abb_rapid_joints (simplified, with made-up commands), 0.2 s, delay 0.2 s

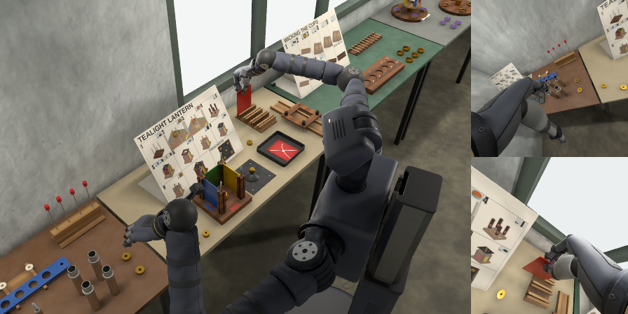R joints 108 71 -101 85 74 -64 36, 604 -493 224, 2 -1 -100, 95 -31 2, 0, tips 14 41 124, 24 53 126, 6 54 125, -10 43 56, -22 42 51. L joints 67 63 -18 119 76 -114 38, 442 343 347, 0 0 -100, -100 0 0, 96, tips 15 12 123, 21 -106 124, 4 -106 125, -13 -107 122, -28 -104 102. Torso joints 605. Base. Camera -26 826 1287, 32 -64 -70, -90 -45 0
T_ROB_R: MoveAbsJ [107.8,70.7,-100.9,85.4,73.6,-64.4,36.3], v10, fine, tool0;
T_ROB_R: g_MoveTo 0.0;
T_ROB_R: Set_thumb [14.4,40.7,124.3];
T_ROB_R: Set_index [23.5,52.8,125.7];
T_ROB_R: Set_middle [5.8,53.7,124.8];
T_ROB_R: Set_ring [-10.1,43.1,55.8];
T_ROB_R: Set_little [-22.1,42.2,51.1];
T_ROB_L: MoveAbsJ [67.1,63.2,-17.8,119.3,76.0,-113.7,37.5], v10, fine, tool0;
T_ROB_L: g_MoveTo 96.0;
T_ROB_L: Set_thumb [15.0,12.0,123.1];
T_ROB_L: Set_index [21.1,-105.7,124.2];
T_ROB_L: Set_middle [4.0,-106.2,125.3];
T_ROB_L: Set_ring [-12.6,-106.9,121.5];
T_ROB_L: Set_little [-28.2,-104.4,102.2];
Set_torso [605.1];
Set_base [0.0,0.0,0.0];

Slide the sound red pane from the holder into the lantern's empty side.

T_ROB_R: MoveAbsJ [111.1,69.1,-96.9,104.6,69.7,-77.8,54.6], v400, fine, tool0;
T_ROB_R: Set_thumb [17.8,61.8,115.9];
T_ROB_R: Set_index [20.8,41.2,120.8];
T_ROB_R: Set_middle [5.3,44.8,120.1];
T_ROB_R: Set_ring [-10.4,42.5,55.9];
T_ROB_R: Set_little [-21.7,42.2,51.3];
Set_base [0.1,0.2,0.0];
